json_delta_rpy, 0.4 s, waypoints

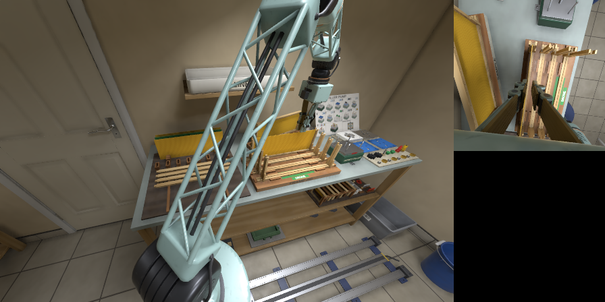R -665 -498 216, 0 -1 -100, 2 100 -1, 14. Base. Head -106 37. Camera -44 126 629, -22 -77 -60, -96 27 0

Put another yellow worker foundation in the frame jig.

{"arm": {"position": {"x": 160.0, "y": 39.1, "z": 8.8}, "rotation": {"roll": 0.1, "pitch": -0.2, "yaw": 0.0}, "grip": 0.05}, "base": {"forward": -0.1, "left": 0.0, "turn_left": 0.0}}
